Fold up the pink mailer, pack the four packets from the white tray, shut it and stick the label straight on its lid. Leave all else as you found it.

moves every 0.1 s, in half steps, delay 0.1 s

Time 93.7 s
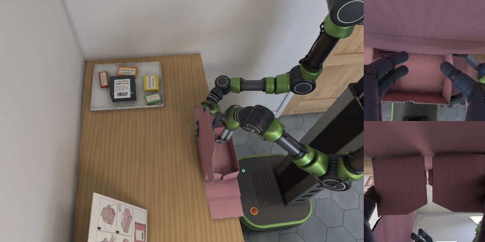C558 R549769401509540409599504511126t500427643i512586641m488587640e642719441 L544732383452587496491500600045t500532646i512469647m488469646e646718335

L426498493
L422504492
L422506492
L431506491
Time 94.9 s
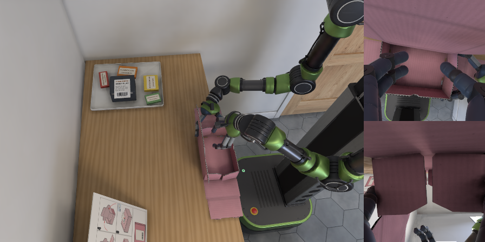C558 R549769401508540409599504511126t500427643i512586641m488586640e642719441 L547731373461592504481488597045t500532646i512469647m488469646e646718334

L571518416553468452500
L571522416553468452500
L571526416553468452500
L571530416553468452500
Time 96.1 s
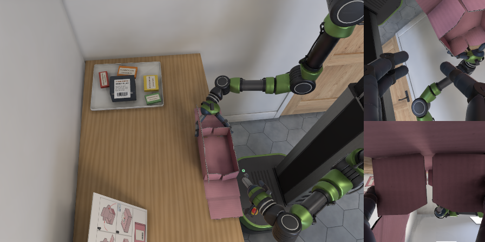C558 R549769401508540409599504511126t500427643i512586641m488586640e642719441 L582746335508566575416464540045t500532646i512469647m488469646e661718337

L569566432550466453500
L560574439551468451500
L540582451550470453500
L522584464545472455500
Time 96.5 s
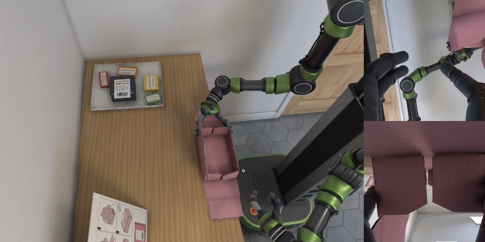C558 R549769401508540409599504511126t500427643i512586641m488586640e642719441 L592756324505540592403480515045t500532646i512469647m488469646e658718338

L509562478532480467500
L504536489
hold
hold
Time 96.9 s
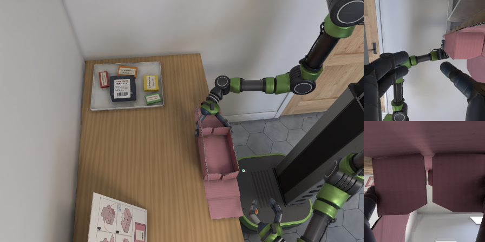C558 R549769401508540409599504511126t500427643i512586641m488586640e642719441 L594765320501522598400495502045t500532646i512469647m488469646e654719332

hold
hold
L467500519484498502500
L429498541468498505500
L392496564450496507500
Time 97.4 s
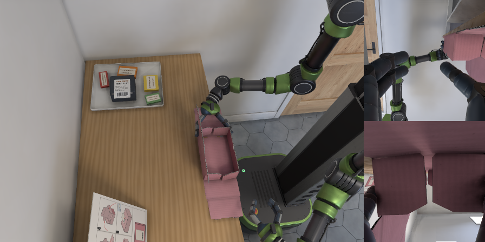C558 R549769401508540409599504511126t500427643i512586641m488586640e642719441 L593765320500523597400496501045t500532646i512469647m488469646e654719333

L372494577441496508500
L367494580439494509500
L372494577441494509500
L389494567450494509500
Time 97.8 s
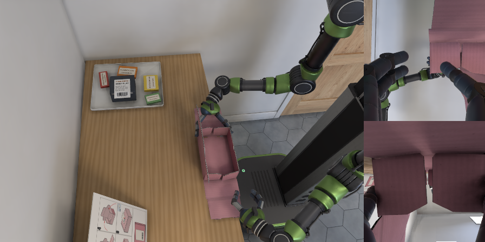C558 R549769401508540409599504511126t500427643i512586641m488586640e642719441 L574766331499550586400493502045t500532646i512469647m488469646e658718335

L409494557460494508500
L439496547474496507500
L467500541
L484504537
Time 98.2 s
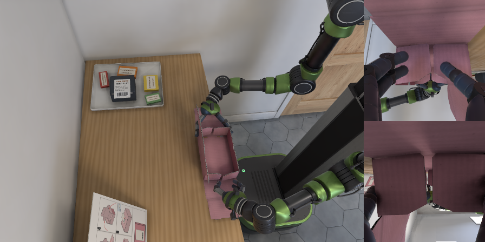C558 R549769401508540409599504511126t500427643i512586641m488586640e642719441 L559766341495569572400490502045t500532646i512469647m488469646e658719334

L493506536
L493506534
L495506535
L497506529
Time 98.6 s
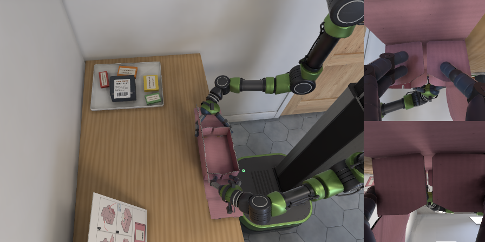C558 R549769401508540409599505511126t500427643i512586641m488587640e642719441 L556766345494571570401489502046t500532646i512469647m488468646e658718334

L500504522m500502501
L505494508
L513484494t500502501m500503502
L522474481504500500500
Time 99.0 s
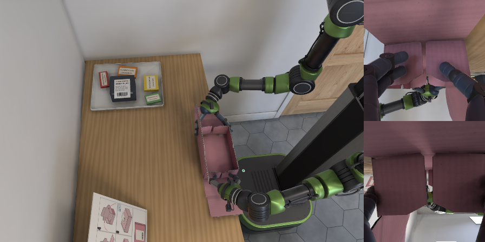C558 R548769402509540409599505511126t500427643i512587640m488587640e641719441 L556766347494571570401489502045t500531645i512469647m488467646e658719334

L531470469508500501500t500502500m500503501
L546468458515500499500
L563470447522502498500t500500499m500500499
L583472435532502495500t500499500
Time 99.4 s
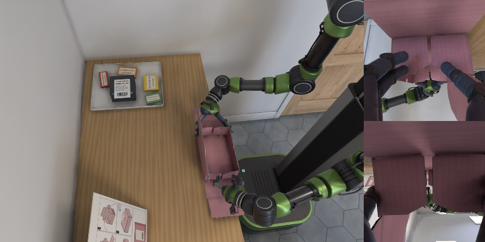C558 R549769401509540409599504512126t500427644i512586640m488587640e642719441 L559763344494570572401489502046t500533646i512469647m488470647e660718335

L599474426538504495500
L611478423542504497500
L617486425542504497500
L609496434539504498500
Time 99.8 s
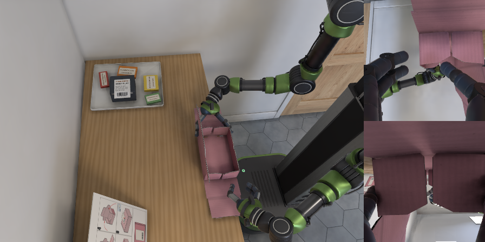C558 R549769401509540409599504511126t500427644i512586640m488587640e642719441 L571758334496557582400491501046t500532645i512469647m488470646e661718338

L595508447535504498500
L574524458531504497500
L554540465527504495500
L532556472526504495500
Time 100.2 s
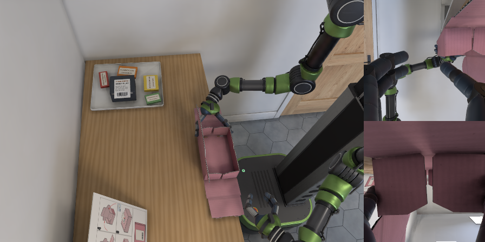C558 R549769401509540409599504511126t500427644i512586640m488587640e642719441 L589758323497537593400492500045t500532646i512469647m488469646e658718339

L517564477524504494500
L508550484517504496500
hold
hold
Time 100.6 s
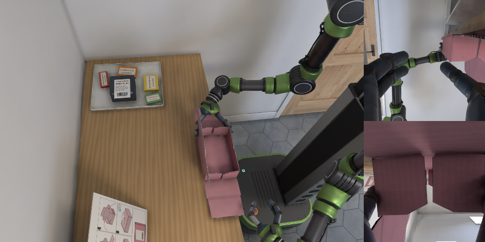C558 R549769401509540409599504511126t500427644i512586640m488587640e642719441 L593767319500523597400495501045t500532646i512469647m488469646e653719331

hold
hold
hold
L502514507513482501500
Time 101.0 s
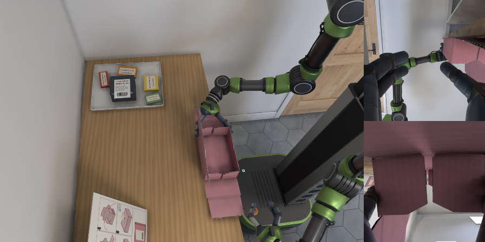C558 R549769401509540409599504511126t500427644i512586640m488587640e642719441 L593768319501522597400496502045t500532646i512469647m488469646e652719330

L501528513525464501500
L503540520535448503500
L502542522540442502500
L500546523542440503500
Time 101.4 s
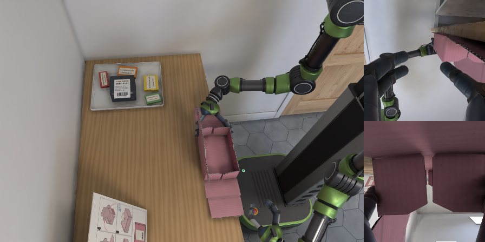C558 R549769401509540409599504511126t500427644i512586640m488587640e642719441 L593772321482510598402496483045t500532646i512469647m488469646e653719331

L495546524542440503500
L493546523540442502500
L491544524540442502500
L485540522536448501500
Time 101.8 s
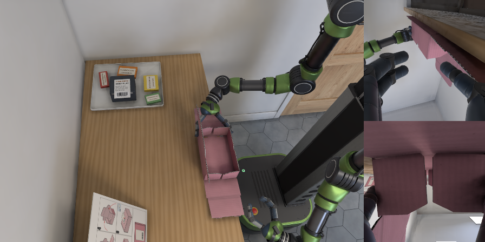C558 R549769401509540409599504511126t500427644i512586640m488587640e642719441 L591779324452487587412502452045t500532646i512469647m488469646e654719334

L476534517532454501500
L463522507
L452506501
L459476495495504502500
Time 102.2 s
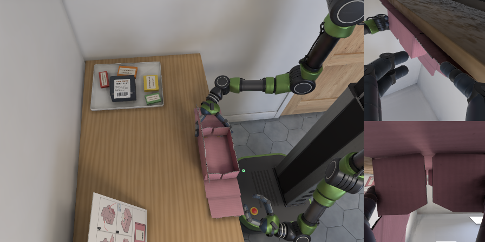C558 R549769401509540409599504511126t500427644i512586640m488587640e642719441 L586783326434474571425510434045t500532646i512469647m488469646e654719333

L475448493483518506500
L491436490471530508500
L497438490466538511500
L497446490462542511500
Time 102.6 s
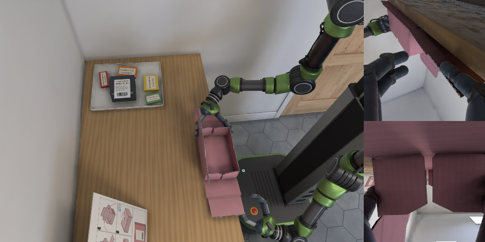C558 R549769401509540409599504511126t500427644i512586641m488587640e642719441 L582776325442479579419502441045t500532646i512469647m488469646e655719335

L493450495460546510500
L489450502459546512500
L485446507459546512500
L482444513456546513500
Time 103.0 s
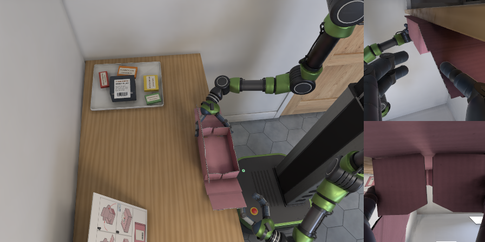C558 R549769401509540409599504511126t500427644i512586640m488587640e642719441 L581769325464496593408486464045t500532646i512469647m488469646e655719335

L482446514459542512500
L487460512470530510500
L493478508
L499490504493508502500t500501500
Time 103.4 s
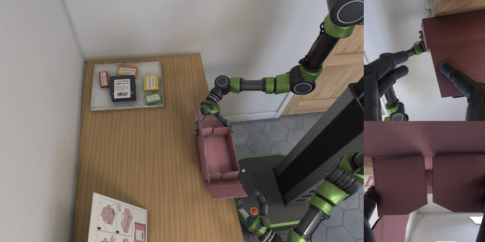C558 R549769401509540409599504511126t500428644i512586640m488587640e642719441 L579762327484514598404476488045t500532646i512469647m488469646e654719333

L499496502
hold
hold
hold
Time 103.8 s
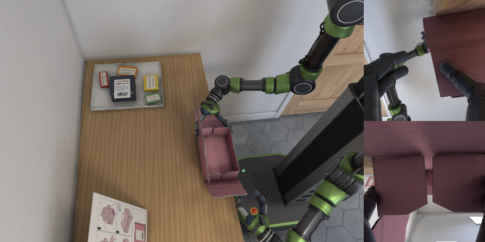C558 R549769401509540409599504511126t500428644i512586640m488587640e642719441 L579761327487516598404475491046t500532646i512469647m488469646e654719333

hold
L492486514488512504500
L484472530474524507500
L475462542462534511500
L474458546459538512500
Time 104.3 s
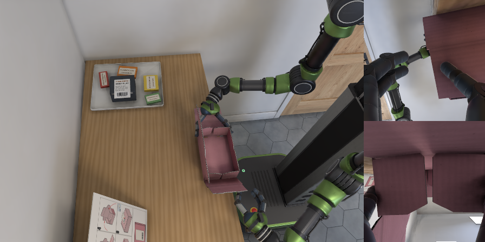C558 R549769401509540409599504511126t500428644i512586640m488587640e642719441 L577759330493523597404473500046t500532645i512469647m488469646e654719333

L472460545459538512500
L473464543460538510500
L472470541460536510500
L472474539462534511500
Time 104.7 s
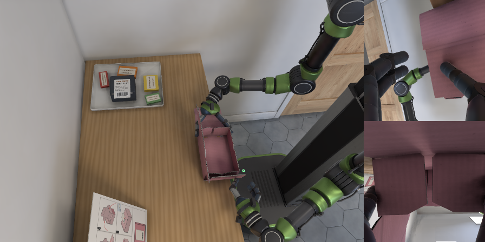C558 R549769401509540409599504511126t500428644i512586640m488587640e642719441 L573754337511545589408470527045t500532645i512469647m488469646e653719332

L475476538462532511500
L476478536463532514500
L476484534464528516500
L479490533464524521500
